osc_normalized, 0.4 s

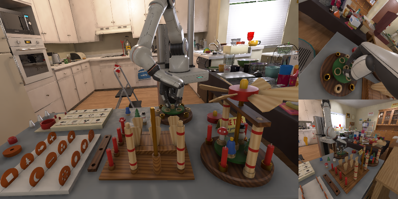R 485 -221 68, 0 3 -100, 33 94 3, 7, tips 22 44 176, 23 81 178, 9 64 89, -14 61 80, -31 59 73. Base. Camera 1154 -481 371, -92 19 -35, 23 97 -8

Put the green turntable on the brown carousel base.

[0.004, -0.003, -0.005, 0.000, 0.000, 0.000, 0.84, -0.012, -0.110, 0.025, -0.013, 0.107, 0.033, 0.000, 0.000, 0.000, 0.000, 0.000, 0.000, 0.000, 0.000, 0.000, 0.000, 0.000, 0.000]
